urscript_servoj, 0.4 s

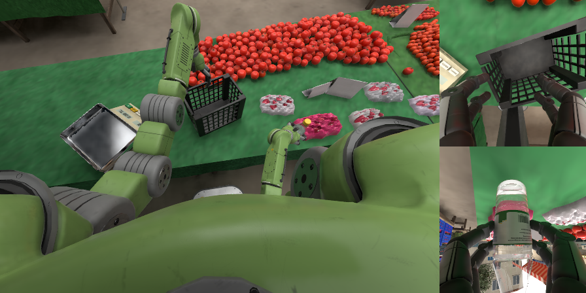R joints 25 -24 17 101 123 65 125, 394 -486 798, 33 -73 -60, 91 41 0, 52, tips 19 -34 146, 18 33 146, -18 32 146, -18 -34 146. L joints -18 41 41 27 126 140 -126, 636 17 992, 0 0 -100, 0 -100 0, 80, tips 18 48 147, 18 -48 147, -18 -48 147, -18 48 147. Torso joints 710. Camera 89 -10 1531, 36 -5 -93, -15 -99 0
servoj([0.4300, -0.4187, 0.2887, 1.7543, 2.1444, 1.1306, 2.1850]) # right
rq_move(151) # right
set_thumb([0.019, -0.034, 0.146]) # right
set_index([0.018, 0.033, 0.146]) # right
set_middle([-0.018, 0.032, 0.146]) # right
set_ring([-0.018, -0.034, 0.146]) # right
servoj([-0.3145, 0.7137, 0.7118, 0.4744, 2.2001, 2.4417, -2.1967]) # left
rq_move(92) # left
set_thumb([0.018, 0.048, 0.147]) # left
set_index([0.018, -0.048, 0.147]) # left
set_middle([-0.018, -0.048, 0.147]) # left
set_ring([-0.018, 0.048, 0.147]) # left
set_torso([0.710])

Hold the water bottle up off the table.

servoj([0.4287, -0.4339, 0.3084, 1.7836, 2.1454, 1.1595, 2.1546]) # right
rq_move(180) # right
set_thumb([0.018, 0.001, 0.132]) # right
set_index([0.018, -0.016, 0.122]) # right
set_middle([-0.018, -0.015, 0.123]) # right
set_ring([-0.018, 0.016, 0.122]) # right
servoj([-0.3142, 0.7103, 0.7154, 0.4754, 2.1993, 2.4432, -2.1981]) # left
rq_move(93) # left
set_index([0.018, -0.049, 0.146]) # left
set_middle([-0.018, -0.049, 0.146]) # left
set_ring([-0.018, 0.049, 0.146]) # left
